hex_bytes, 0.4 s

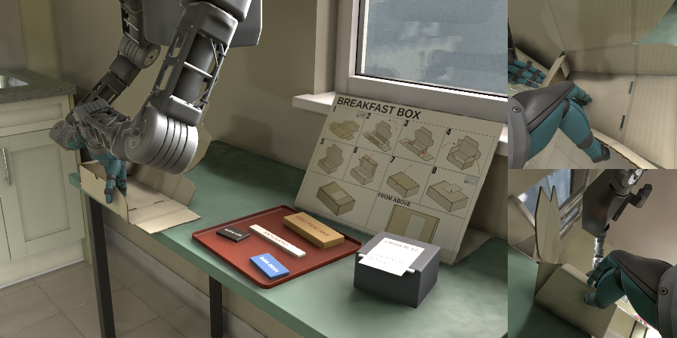R -426 460 1394, 52 56 -64, 37 -83 -42, 20, tips 15 30 125, 21 64 126, 3 66 125, -12 63 121. L -348 500 1220, -2 97 -22, -3 -22 -97, 96, tips 16 8 122, 21 -104 125, 4 -106 125, -13 -107 122. Base. Camera 1330, 0 33 94, 100 0 0

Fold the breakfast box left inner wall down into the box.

8038077FC800800800F3E8008008008008008008027F27F58008008008008008008008008000148008008008008008007FF7F2806800800800800800800
